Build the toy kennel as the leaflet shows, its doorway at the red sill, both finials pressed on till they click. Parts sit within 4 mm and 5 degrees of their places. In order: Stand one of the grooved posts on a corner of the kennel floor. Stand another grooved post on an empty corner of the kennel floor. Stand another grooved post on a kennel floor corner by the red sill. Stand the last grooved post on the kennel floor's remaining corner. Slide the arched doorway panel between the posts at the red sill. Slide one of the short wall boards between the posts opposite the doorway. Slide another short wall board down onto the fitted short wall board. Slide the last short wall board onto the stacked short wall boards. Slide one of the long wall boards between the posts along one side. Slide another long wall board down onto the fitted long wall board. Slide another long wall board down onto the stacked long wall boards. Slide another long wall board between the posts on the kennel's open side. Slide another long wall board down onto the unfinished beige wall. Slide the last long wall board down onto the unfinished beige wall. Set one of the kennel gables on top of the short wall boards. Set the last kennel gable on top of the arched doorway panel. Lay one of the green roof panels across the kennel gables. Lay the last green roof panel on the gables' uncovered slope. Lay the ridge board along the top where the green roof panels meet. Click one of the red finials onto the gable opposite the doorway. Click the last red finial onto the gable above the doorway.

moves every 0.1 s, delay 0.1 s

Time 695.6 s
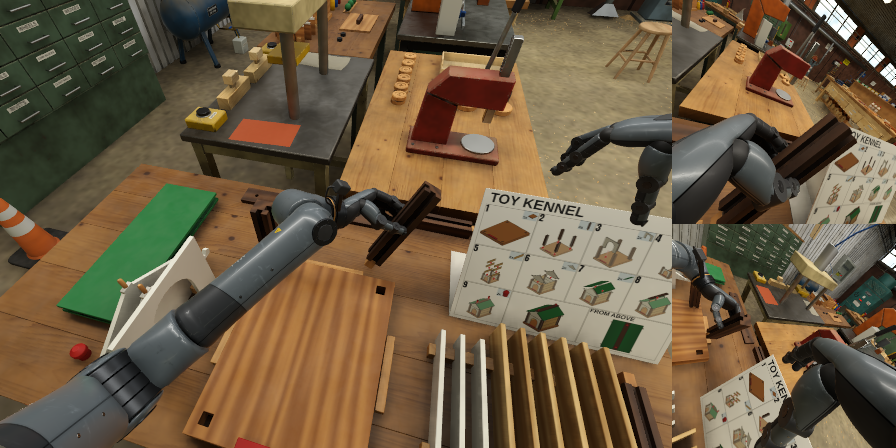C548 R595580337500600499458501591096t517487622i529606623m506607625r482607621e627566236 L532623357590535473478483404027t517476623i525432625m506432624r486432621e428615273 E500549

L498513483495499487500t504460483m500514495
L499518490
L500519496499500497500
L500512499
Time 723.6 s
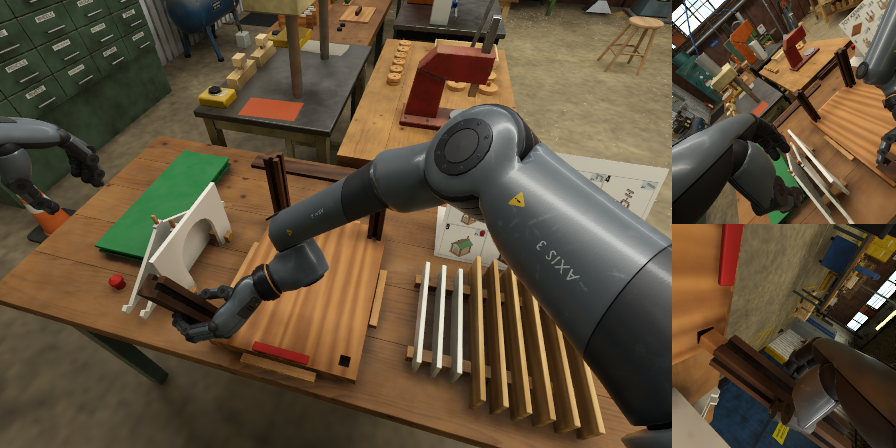C548 R436638320406521526479524405027t517526623i526569625m506569624r485569621e535550311 L404581337500600500458500409048t517486623i526421625m506421624r485421621e373568236 E500549

R497500498
R497501498
R498501498
R499501499499500501500
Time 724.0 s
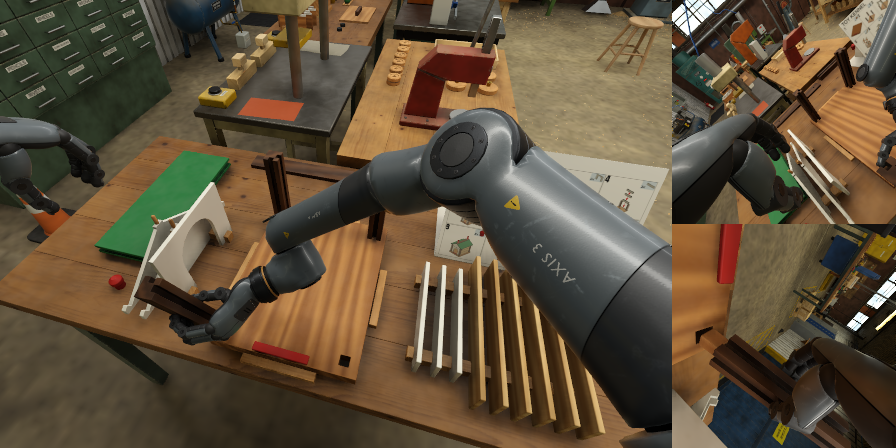C548 R435639319406521526479524405027t517525623i526569625m506569624r485569621e534551311 L404581337500600500458500409048t517486623i526421625m506421624r485421621e373568236 E500549

R504501502497500505500
R511502506494500510500
R516504509493500513500
R517505509493500514500i498474490r500493498
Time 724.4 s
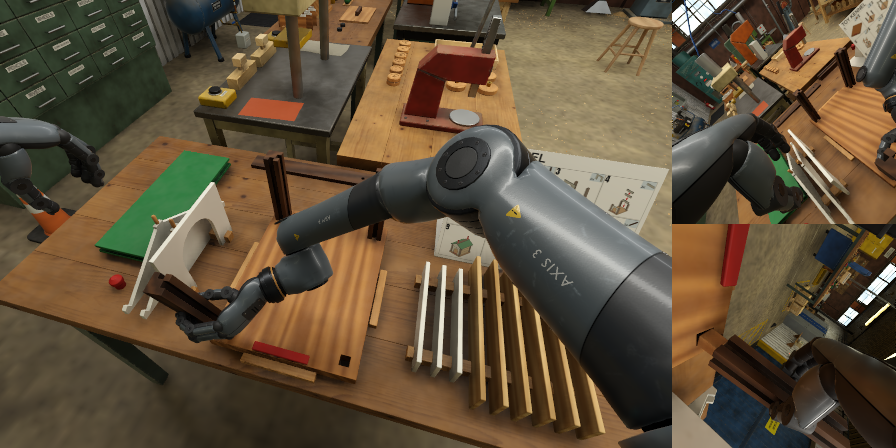C548 R438639321404511525477514404027t517525623i526569624m506569624r485569621e539558312 L404581337500600500458500409048t517486623i526421625m506421624r485421621e373568236 E500549

R513506507494500510500
R507506504496500506500
R503507502498500503500
R502507501499500502500
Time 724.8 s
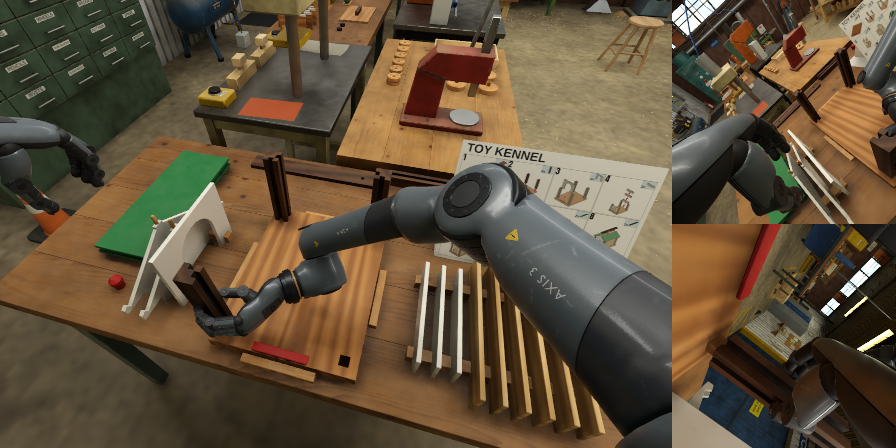C548 R442642323403503524476505403027t517525623i526569624m506569624r485569621e541567310 L404581337500600500458500409048t517486623i526421625m506421624r485421621e373568236 E500549

R502508500
R501507500
R500505500
hold
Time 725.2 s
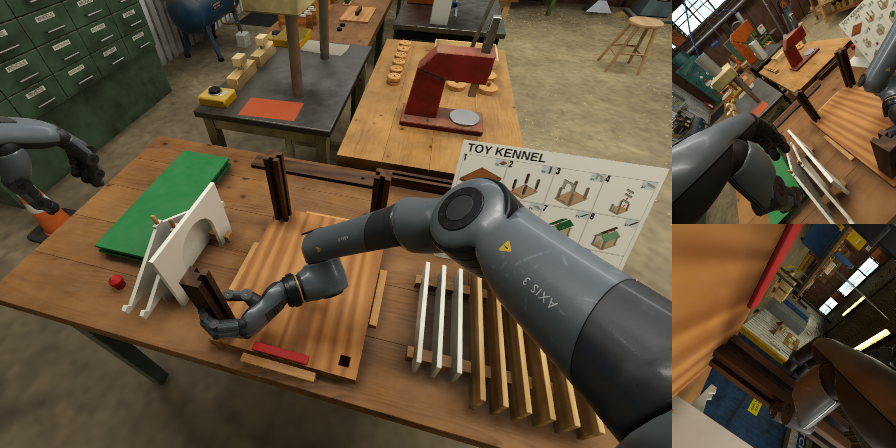C548 R442645323403502524476504403027t517525623i526569624m506569624r485569621e540570309 L404581337500600500458500409048t517486623i526421625m506421624r485421621e373568236 E500549

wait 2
Rt503530490i499480493m500489496r500495498
Rt501510498i500493499m500496499r500498500
Rt500499500i500501500m500501500r500501500
Rt500499500i500501500r500502500
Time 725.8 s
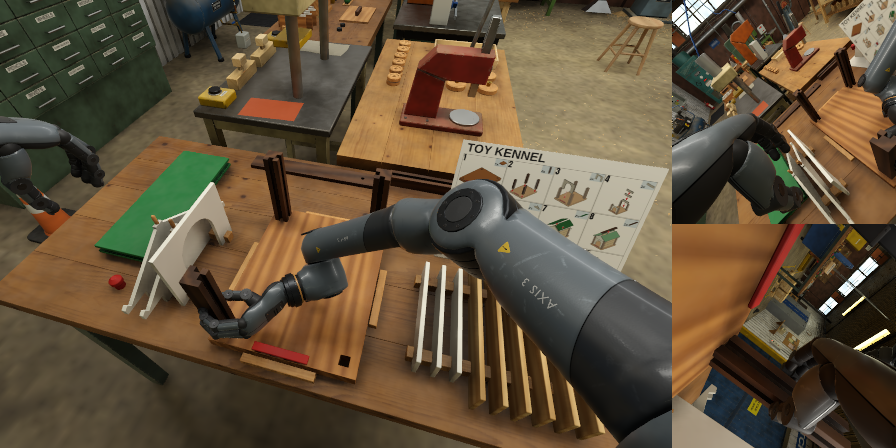C548 R442645323403502524476504403029t517524623i526570625m506570625r485569621e540570310 L404581337500600500458500409048t517486623i526421625m506421624r485421621e373568236 E500549

Rt500499500i500502500m500502500r500502500
Rt500499500i500502500m500502500r500503500
Rt500495500i501505500m500506500r500505500
Rt500490500i501508500m500508500r499508500
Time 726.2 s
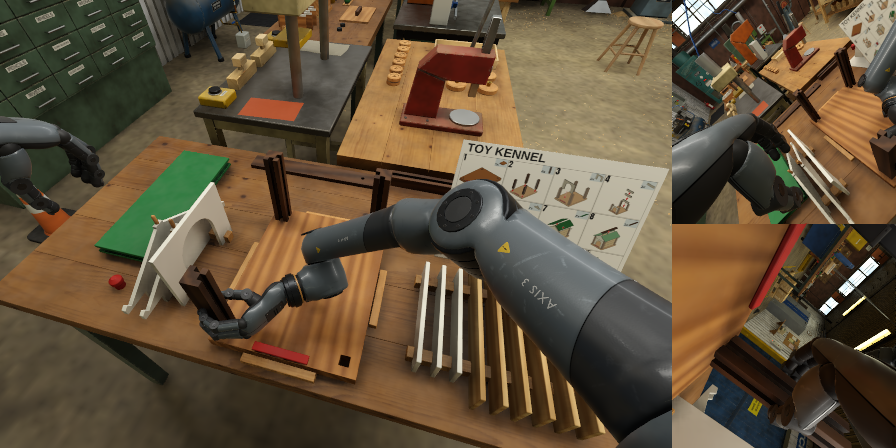C548 R442645323403502524476504403036t516521623i526573625m506573625r485573621e540570309 L404581337500600500458500409048t517486623i526421625m506421624r485421621e373568236 E500549

Rt500493500i501506500m500506500
Ri500503500r500503500
hold
hold
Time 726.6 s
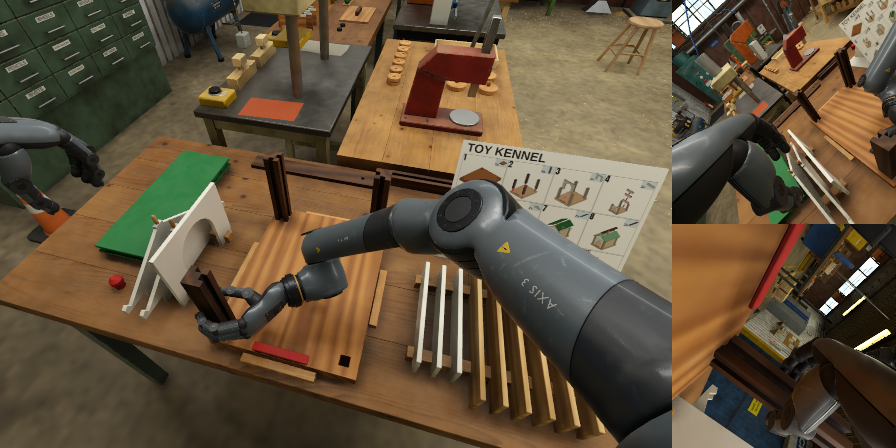C548 R442645323403502524476504403049t516514623i526579625m506579625r485579621e540570309 L404581337500600500458500409048t517486623i526421625m506421624r485421621e373568236 E500549

hold
R511499497t500501500
R522496494
R527484494e528480509
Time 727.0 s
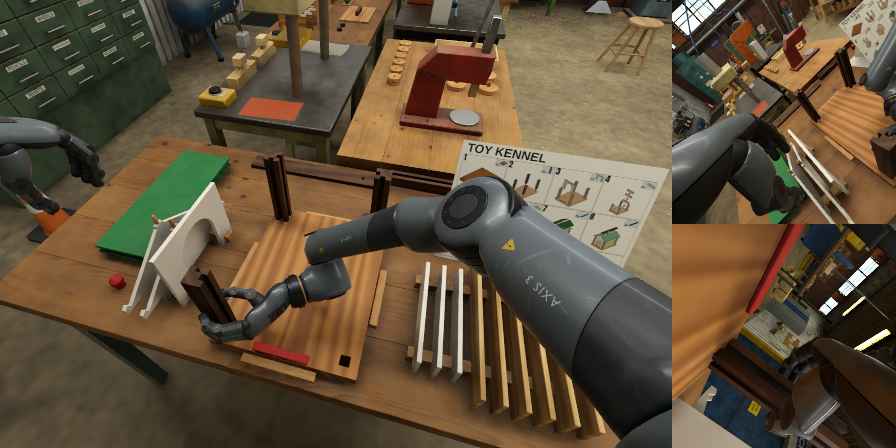C548 R447644322403502524476505403048t516514623i526579625m506579625r485579621e544568311 L404581337500600500458500409048t517486623i526421625m506421624r485421621e373568236 E500549

R524469494
R514456496
R504448499
R499445500
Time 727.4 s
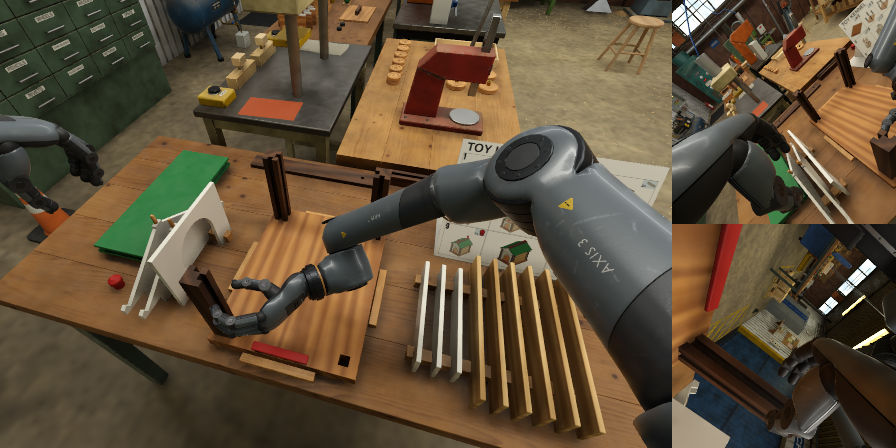C548 R453627321403502525476505403048t517515623i526579625m506579625r485579621e554551314 L404580337500600500458500409048t517486623i526421625m506421624r485421621e372567236 E500549

R499445500
R500446499
R500449500
R500459500
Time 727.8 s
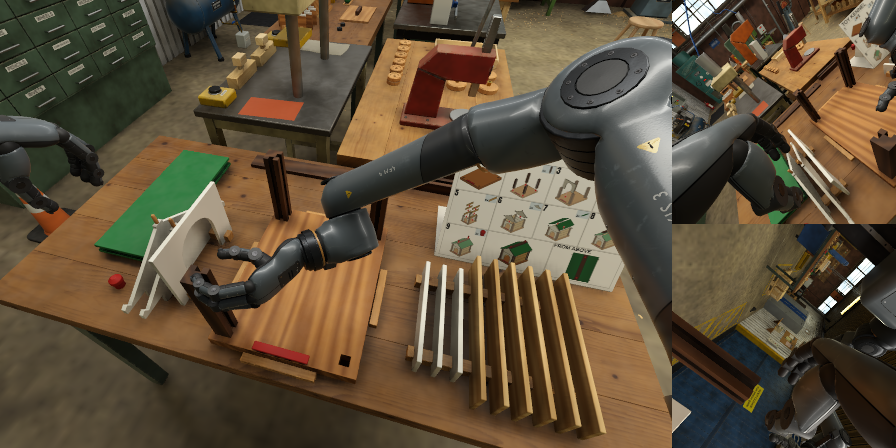C548 R453604321403502525476505403048t517515623i526579625m506579625r485579621e559533312 L404580337500600500458500409048t517486623i526421625m506421624r485421621e373567236 E500549

R500470500
R500484500
hold
R500500500
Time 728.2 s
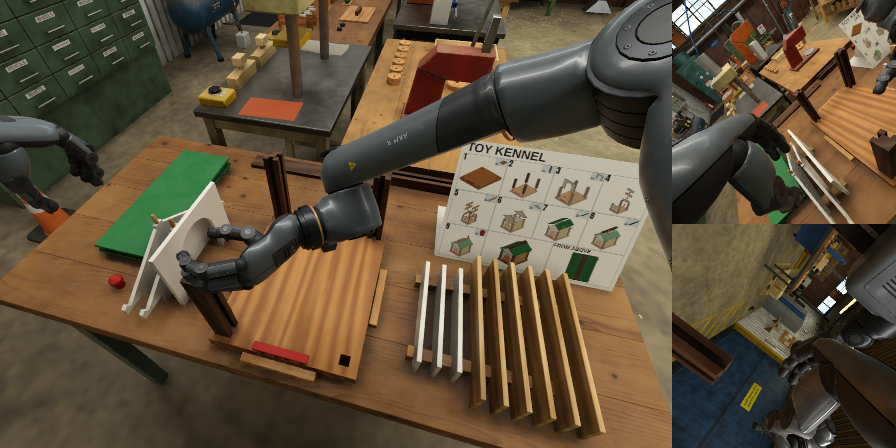C548 R453595321403502524476504403048t516515623i526579625m506579625r485579621e561527311 L404580337500600500458500409048t517486623i526421625m506421624r485421621e373567236 E500549

hold
hold
hold
B503500500
B514500500
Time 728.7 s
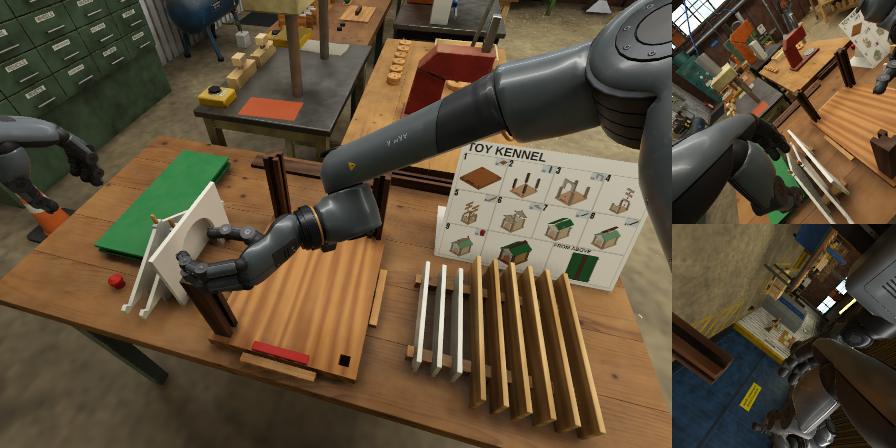C548 R453595321403502524476504403048t516515623i526579625m506579625r485579621e561527311 L404580337500600500458500409048t517486623i526421625m506421624r485421621e373567236 E500549

B528500500
B541500500
B550500500
B556500500
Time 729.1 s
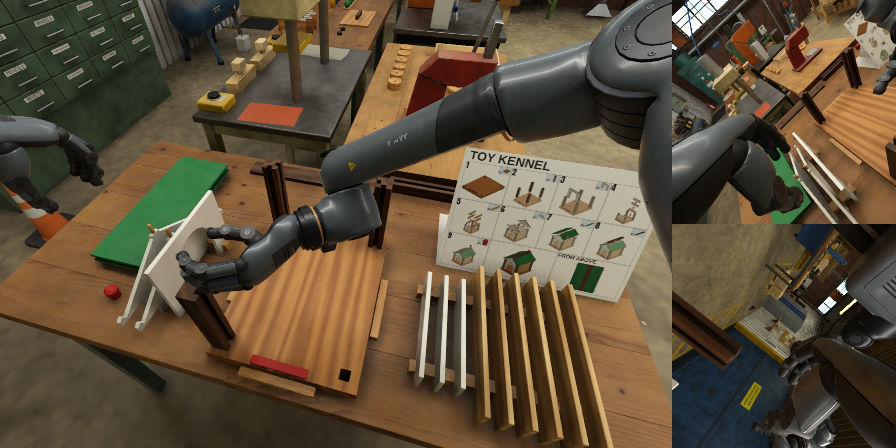C548 R453595321403502524476505403048t516515623i526579625m506579625r485579621e561527315 L404580338500600501458501409048t517486623i526421625m506421624r485421621e373568240 E500549

B557500500
B553500500
B544500500
B532500500
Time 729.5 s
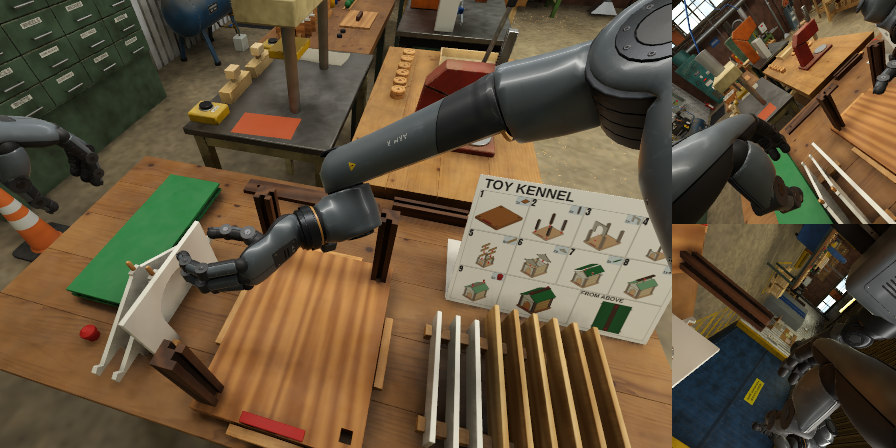C548 R453596320403502524476504403048t516515623i526579625m506579625r485579621e561527312 L404581337500600500458500409048t517486623i526421625m506421624r485421621e373567237 E500549

B519500500
hold
hold
hold
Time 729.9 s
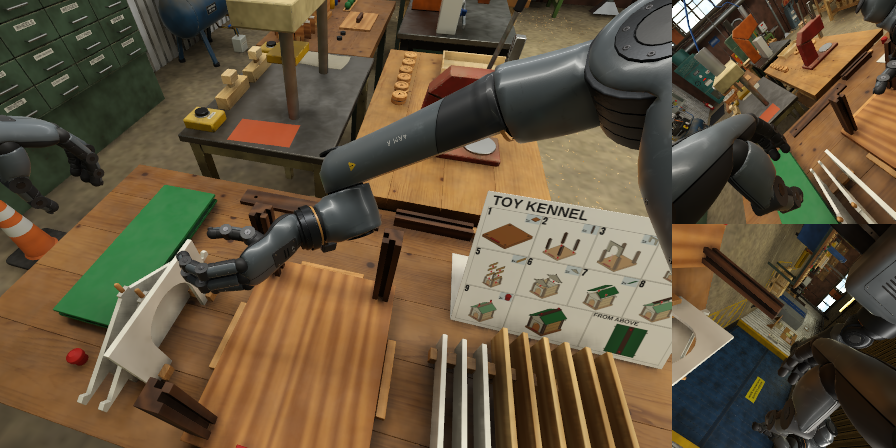C548 R453596320403502524476504403048t516515623i526579625m506579625r485579621e561527309 L404581337500600500458500409048t517486623i526421625m506421624r485421621e373567235 E500549

hold
hold
hold
hold
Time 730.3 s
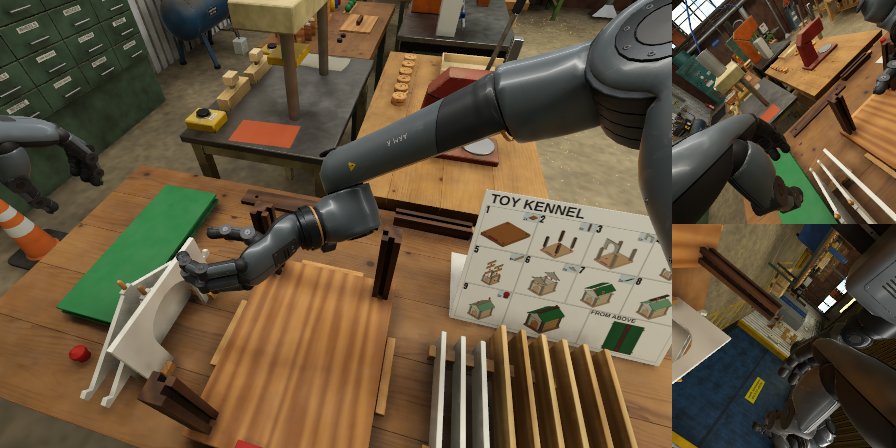C548 R453596321403502524476504403048t516515623i526579625m506579625r485579621e561527310 L404580337500600500458500409048t517486623i526421625m506421624r485421621e373567236 E500549

hold
hold
hold
R505500505497503501500t500499500i500501500m500501500r500501500
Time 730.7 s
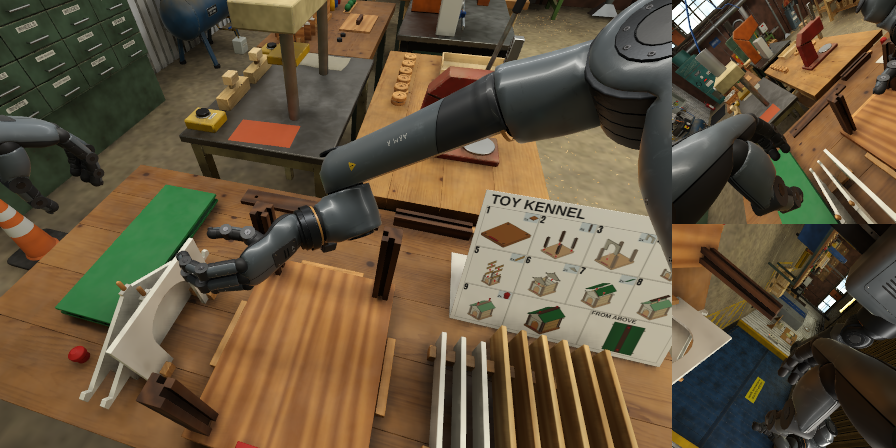C548 R453595321403502524476504403048t516515623i526579625m506579625r485579621e561527311 L404580337500600500458501409048t517486623i526421625m506421624r485421621e373567236 E500549

R510500509494507502500
R516500512491510503500
R520500514489512503500
R521500516487513504500
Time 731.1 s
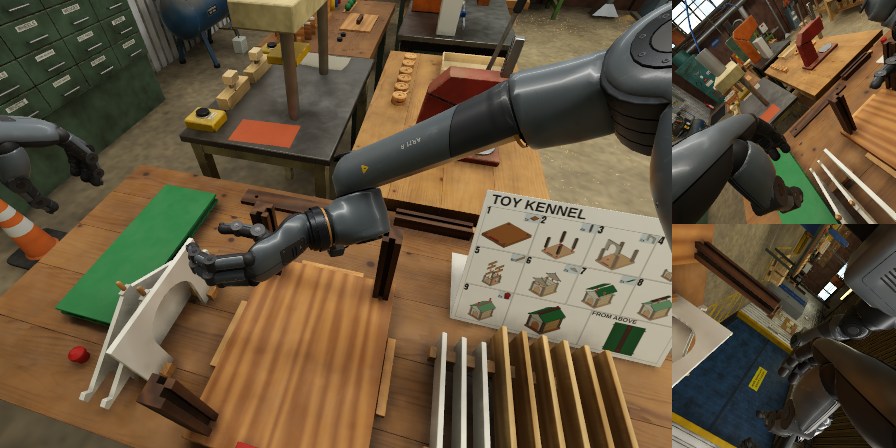C548 R458596325406502535465494407050t516514623i527580625m506580625r484580621e569530310 L404580337500600500458500409048t517486623i526421625m506421624r485421621e373567236 E500549

R520499516487513504500
R520499516487513504500
R520500516488513504500
R520500516488513504500
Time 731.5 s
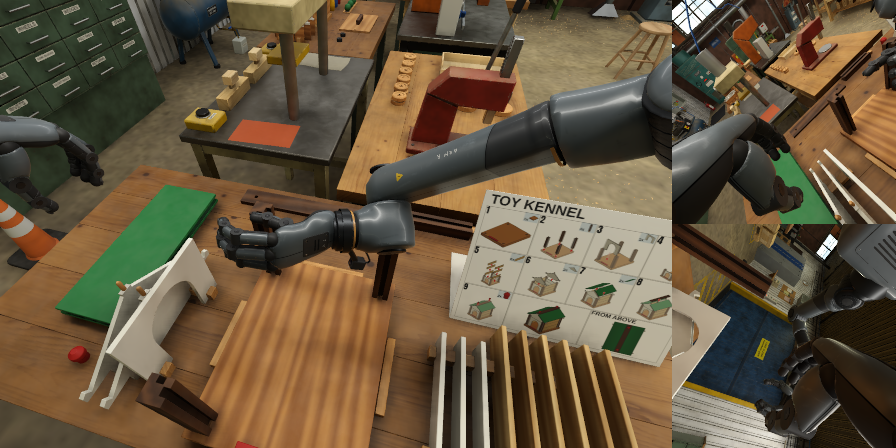C548 R467596333415506552448474418050t516514623i527580625m506580625r484580621e579534308 L404580337500600500458500409048t517486623i526421625m506421624r485421621e373567236 E500549

R520499516488513503500
R520499517487514503500
R519499517487514504500
R520499517488513504500
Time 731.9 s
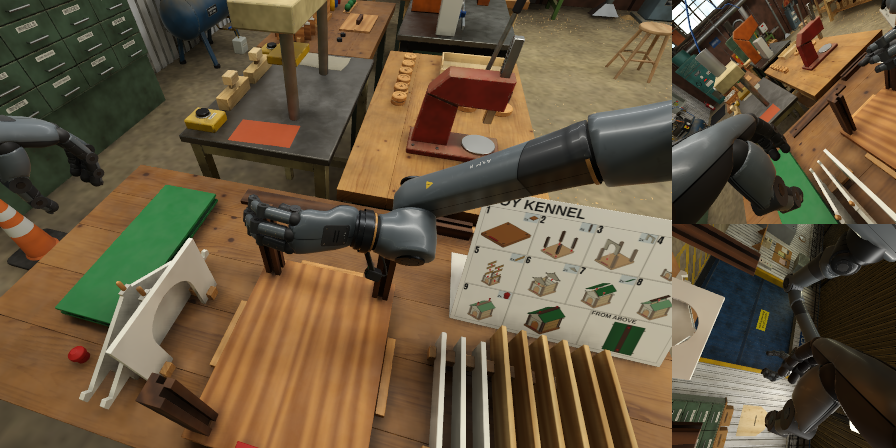C548 R476596340427513567435457437050t516514623i527580625m506580625r484580621e588537305 L404580337500600500458500409048t517486623i526421625m506421624r485421621e373567236 E500549

R520498517488513504500
R520499517488514504500
R519499516488513504500
R520499517488513504500
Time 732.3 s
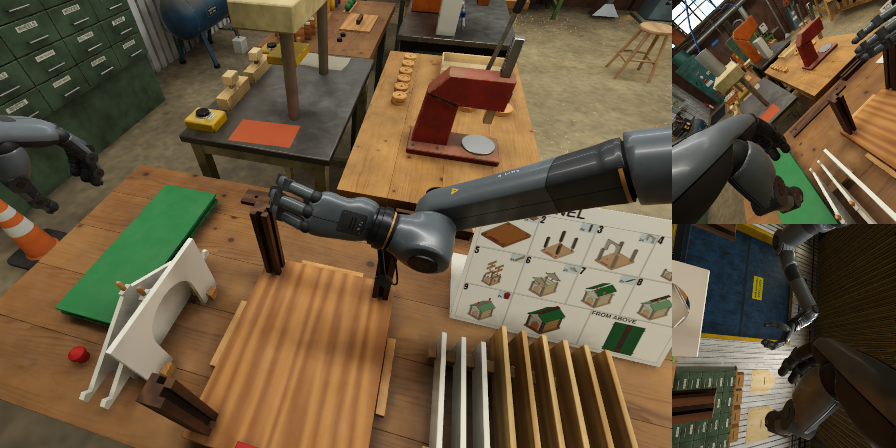C548 R485596348440522577428444460050t516514623i527580625m506580625r484580621e595539300 L404580337500600500458500409048t517486623i526421625m506421624r485421621e373567236 E500549

R520498517487513504500e512499491
R519498518487514503500e510498492
R519498518488514503500
R519499517488513504500
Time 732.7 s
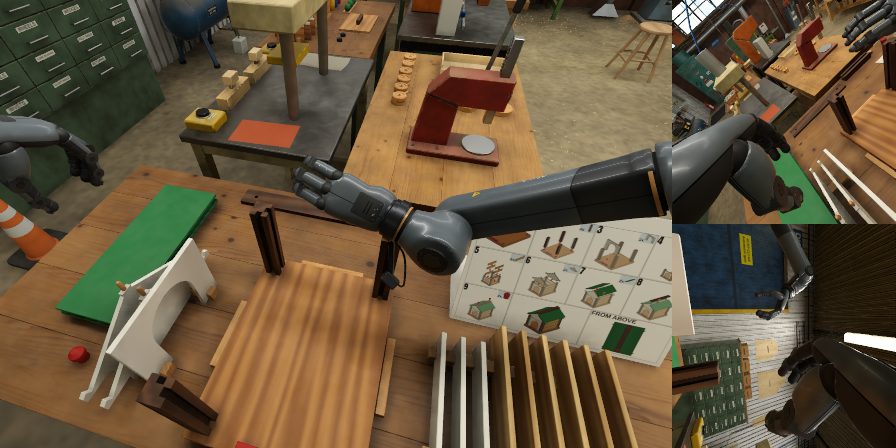C548 R494596356455535582425435487050t516514623i527580625m506580625r484580621e600539297 L404581337500600500458500409048t517486623i526421625m506421624r485421621e373567236 E500549

R520499518488513504500
R520499518488514504500
R520498518488513503500
R520498518488513503500e503494495
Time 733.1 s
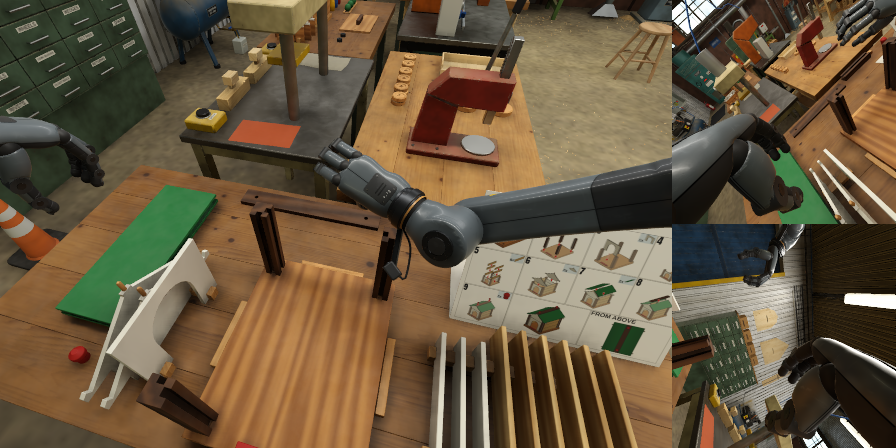C548 R503596364469548582430431514050t516514623i527580625m506580625r484580621e604539293 L404581337500600500458500409048t517486623i526421625m506421624r485421621e373568236 E500549

R519498518488514504500
R519498518487514504500
R520498519487513503500
R520498519488513503500
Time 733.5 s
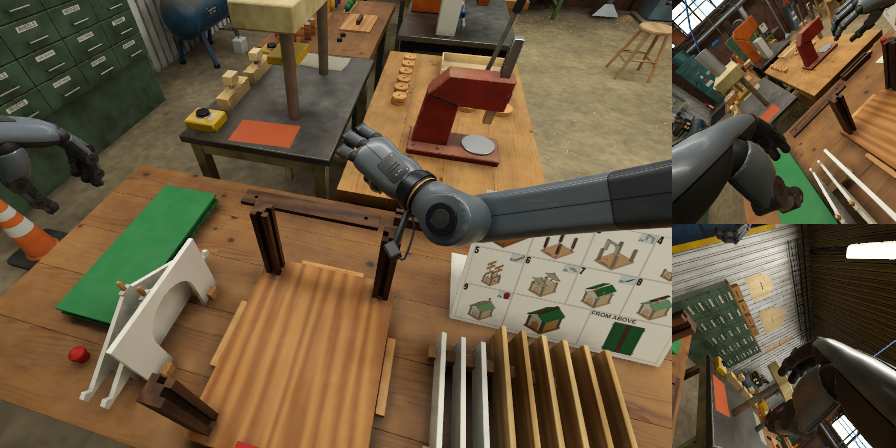C548 R512595372482562576439432541050t516514623i527580625m506580625r484580621e605536291 L404581337500600500458500409048t517486623i526421625m506421624r485421621e373567236 E500549

R520499519488514504500
R520498519488514504500e496488500
R520498519488514503500
R520498519488513503500
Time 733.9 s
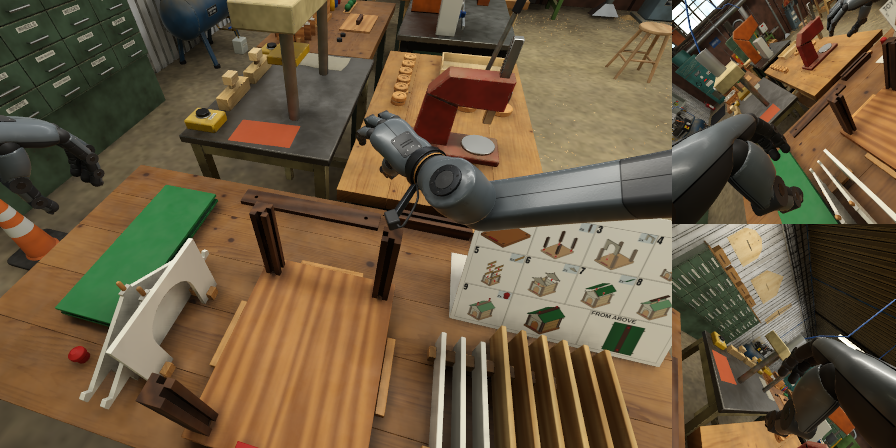C548 R521595380492575566453439564050t516514623i527580625m506580625r484580621e604531291 L404580337500600500458500409048t517486623i526421625m506421624r485421621e373567236 E500549

R520499519487513503500
R520498519487514504500
R521498519488514504500
R520499519488514503500e487483505
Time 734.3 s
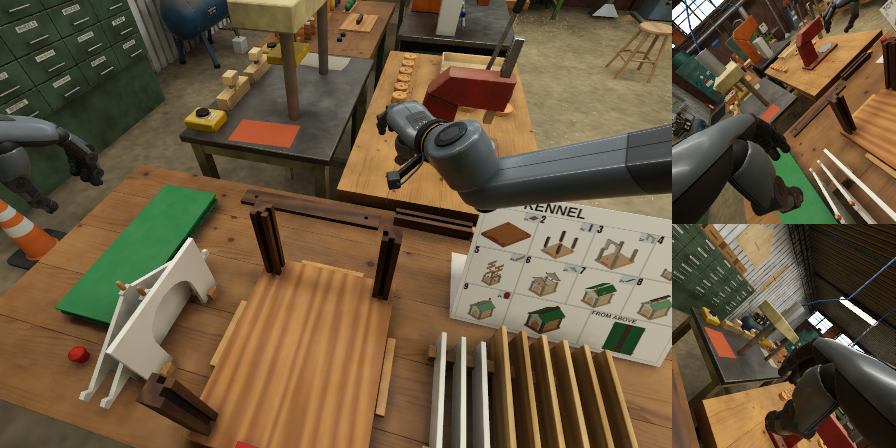C548 R530594388500586551471451582050t516514623i527580625m506580625r484580621e601526292 L404580337500600500458500409048t517486623i526421625m506421624r485421621e373567236 E500549

R520499520488514503500e484481506
R520498520487514503500e484485506
R521499520487514503500e487493506
R522499520487513503500
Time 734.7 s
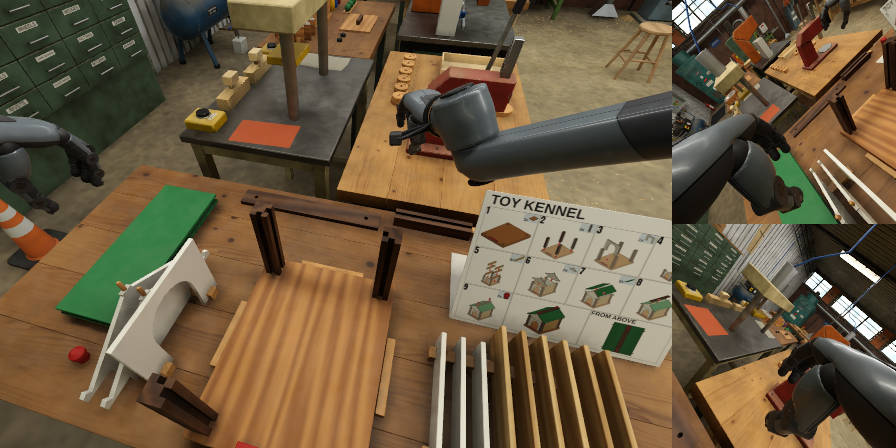C548 R539594396504594534491466594050t516514623i527580625m506580625r484580621e595521295 L404580337500600500458500409048t517486623i526421625m506421624r485421621e373568236 E500549

R522501519488513503500
R520508519488514503500
R518520517488513503500
R512535512491510503500
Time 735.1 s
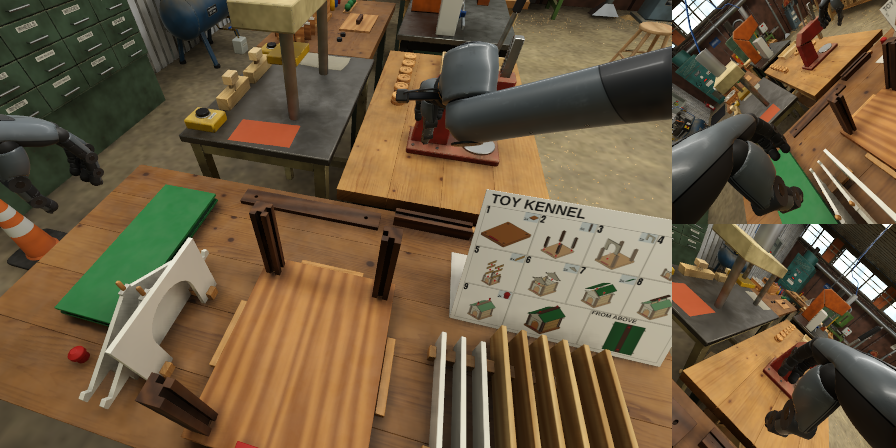C548 R548596404504599515511484598050t516514623i527580625m506580625r484580621e586520300 L404580337500600500458500409048t517486623i526421625m506421624r485421621e373567236 E500549

R506548506494507502500
R503555502496505501500e495535515
R501555501498504501500e495536513
R501554500498503501500e493535511
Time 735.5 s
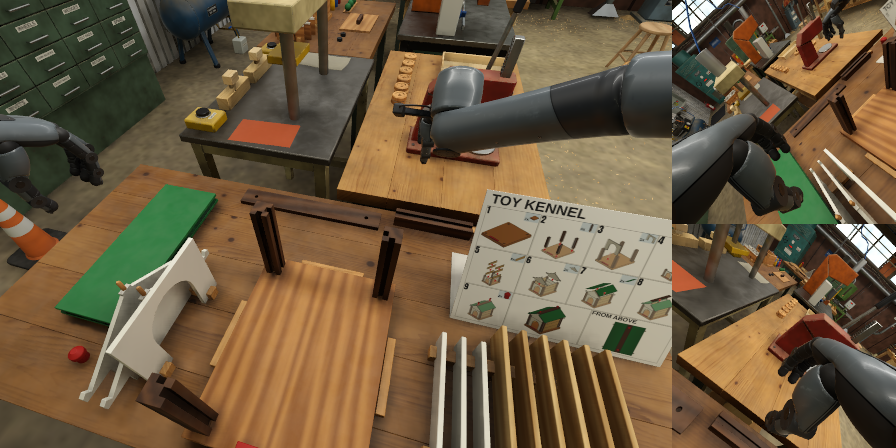C548 R551617406502600506521494598050t516514623i527580625m506580625r484580621e583534306 L404580337500600500458500409048t517486623i526421625m506421624r485421621e373567236 E500549

R500554500498502501500e488534511
R500553500498503500500
R499552500498503500500
R500547500
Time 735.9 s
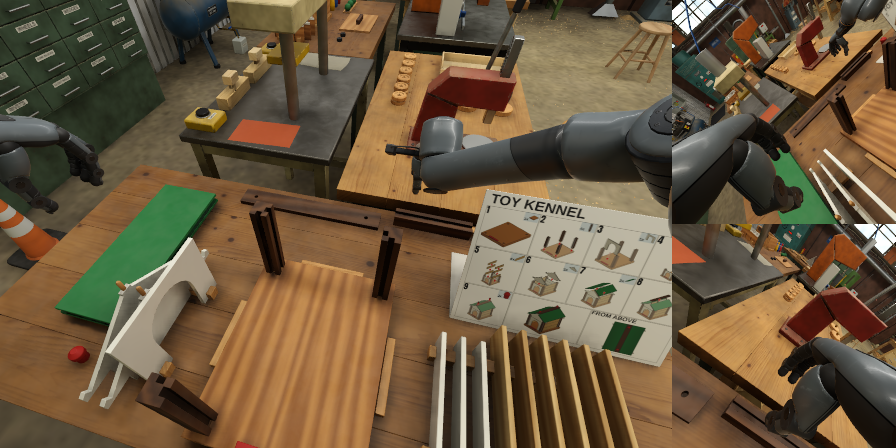C548 R551640406502600502525498597050t516514623i527580625m506580625r484580621e577549310 L404580337500600500458500409048t517486623i526421625m506421624r485421621e373567236 E500549

R501542500499501501500e486531503
R501534500
R500526500
R500514500
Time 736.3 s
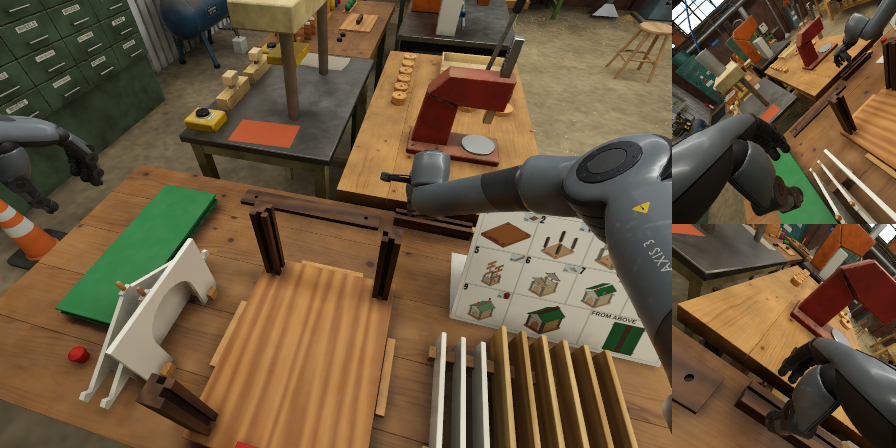C548 R551657406501600500526500596050t516514623i527580625m506580625r484580621e572561311 L404580337500600500458500409048t517486623i526421625m506421624r485421621e373567236 E500549

hold
R500500500
hold
R500501500
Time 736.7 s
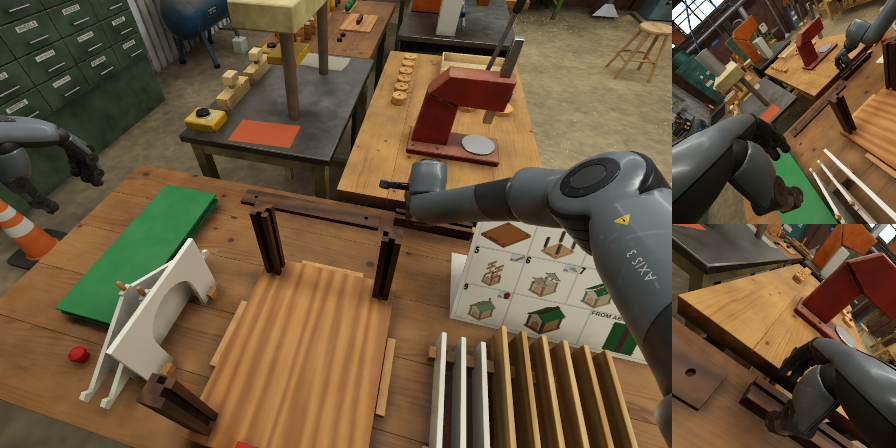C548 R551660406501600500526499596050t516514623i527580625m506580625r484580621e572562311 L404580337500600500458500409048t517486623i526421625m506421624r485421621e373567236 E500549

R499508500
R499516499
R499519499
R500518500
